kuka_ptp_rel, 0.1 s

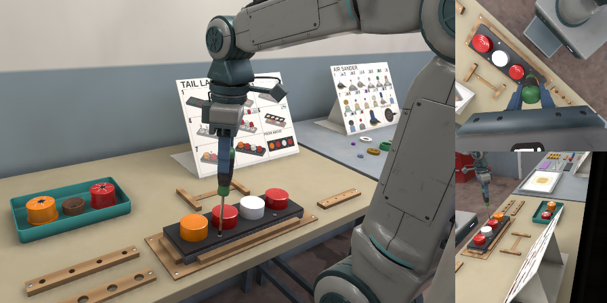R joints -1 -11 5 118 0 73 139, 367 34 1071, 0 -1 -100, -73 69 -1, 31. Torso joints 431. Base. Camera -117 388 1351, 74 -55 -40, -57 -82 6

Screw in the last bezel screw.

PTP_REL {A1 -0.11, A2 -0.22, A3 -0.01, A4 -0.59, A5 -0.03, A6 0.83, A7 -0.78}
GRIP(21.4)
